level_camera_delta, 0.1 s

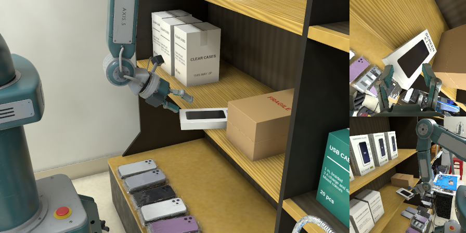R 15 436 918, 77 59 23, 63 -66 -41, 48. Camera 488, -1 46 89, 100 1 0

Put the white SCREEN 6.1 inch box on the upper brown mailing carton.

R484506499490501485500
